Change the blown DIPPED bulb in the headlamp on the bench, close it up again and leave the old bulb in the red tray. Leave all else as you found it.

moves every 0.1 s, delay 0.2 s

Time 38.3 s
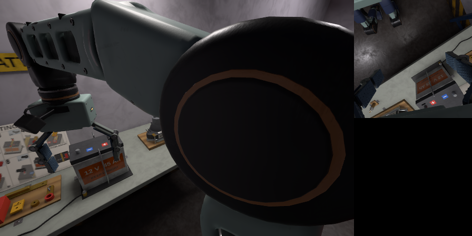C526 R441569322500600499404500472138e513509273

hold
B501499500
B503497500
B506494500
B509491500
B512488500
B514485500
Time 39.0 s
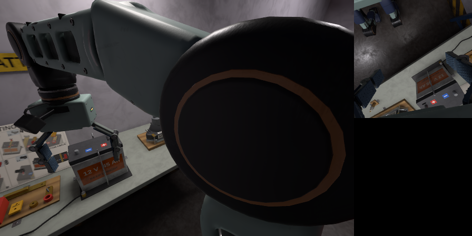C526 R441569322500600500404500472138e513509274

B517482499
B520479499
B522476500
B524474500
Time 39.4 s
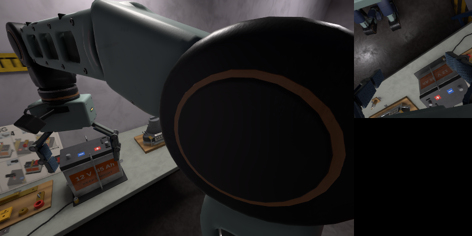C526 R441569322500600500404500472138e514509275

B527472500
B529470499
B531468499
B532466499
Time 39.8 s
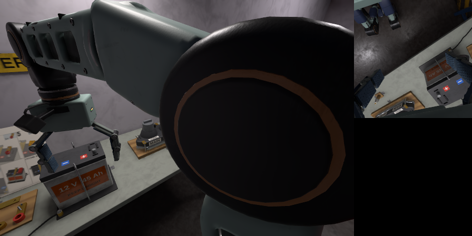C526 R441569322500600500404500472138e513509274

B533465500
B535463500
B536462499
B537461499
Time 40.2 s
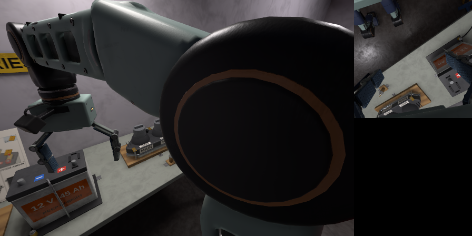C526 R441569322500600500404500472138e513509274

B538461499
B538461500
B538460500
B537460499
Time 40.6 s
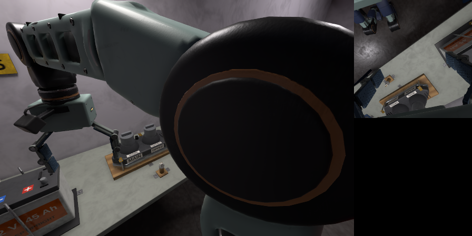C526 R441569322500600500404500472138e513509274

B536461499
B536462499
B536462500
B535464500
